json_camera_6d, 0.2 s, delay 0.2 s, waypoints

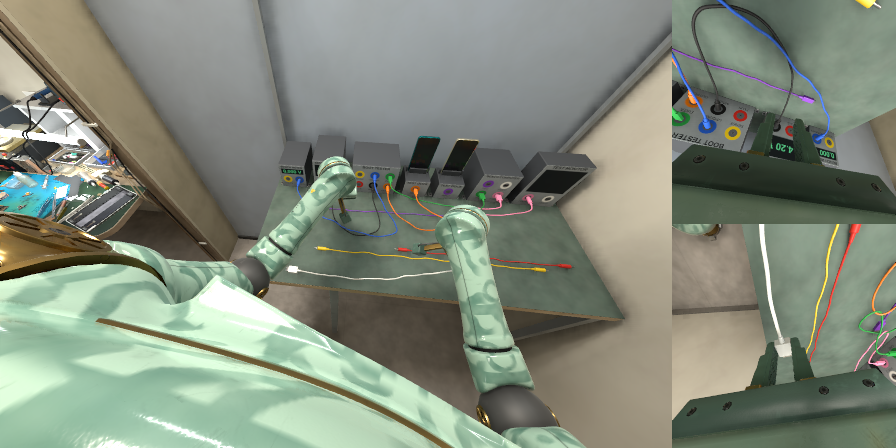R 318 114 573, 41 50 76, -9 -81 58, 20. L -3 -84 713, -2 10 100, -100 6 -3, 26. Base. Head 27 54. Camera 657, 0 -58 -81
{"right": {"position": [0.318, 0.114, 0.573], "rotation": [-0.907, 0.304, 0.290, -0.087, -0.811, 0.579], "gripper": 0.020}, "left": {"position": [-0.003, -0.084, 0.713], "rotation": [0.062, 0.994, -0.095, -0.998, 0.059, -0.026], "gripper": 0.026}, "base": [0.000, 0.000, 0.000], "head": [0.471, 0.951]}

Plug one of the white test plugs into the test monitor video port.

{"right": {"position": [0.317, 0.115, 0.573], "rotation": [-0.908, 0.301, 0.292, -0.082, -0.811, 0.579], "gripper": 0.000}, "left": {"position": [-0.003, -0.083, 0.713], "rotation": [0.056, 0.993, -0.100, -0.998, 0.053, -0.026], "gripper": 0.026}, "base": [0.003, -0.005, 0.012], "head": [0.469, 0.950]}
